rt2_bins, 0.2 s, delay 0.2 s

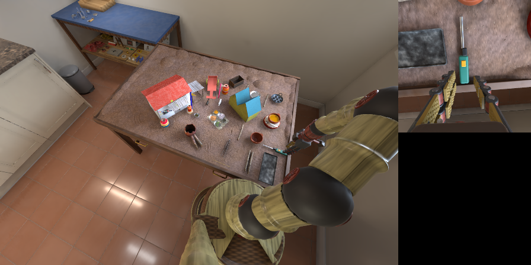R 415 -345 76, 0 1 -100, 94 -35 0, 38. Base. Head 4 62. Camera 40 192 934, 46 4 -88, 7 -100 0

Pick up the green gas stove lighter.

0 127 128 120 128 128 129 182 128 128 128 128 128
